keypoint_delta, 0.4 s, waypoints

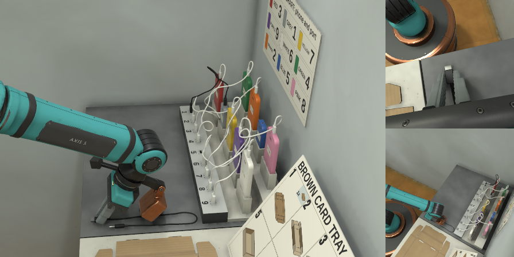R -195 960 1021, -50 86 -6, -13 0 99, 15. Base. Camera 976, 2 56 83, 100 -3 0

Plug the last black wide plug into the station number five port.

R497475501517509517521510487 B500500500
